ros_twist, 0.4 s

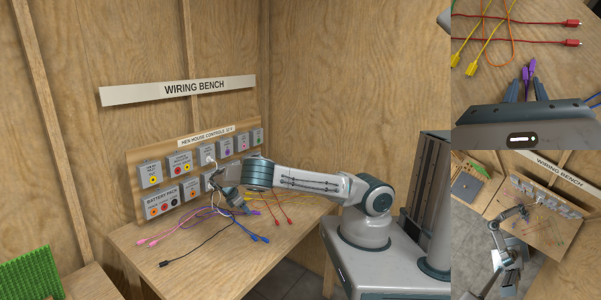R 458 -262 22, -53 -22 -82, -37 93 0, 31. Base. Camera 445 765 658, 9 -95 -31, -100 -8 -5

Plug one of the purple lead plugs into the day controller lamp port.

twist: {linear: {x: -0.011, y: -0.006, z: -0.014}, angular: {x: 0.00, y: 0.00, z: 0.00}}
gripper: {position: 0.031}
cmd_vel: {linear: {x: 0.000, y: 0.000}, angular: {z: 0.000}}
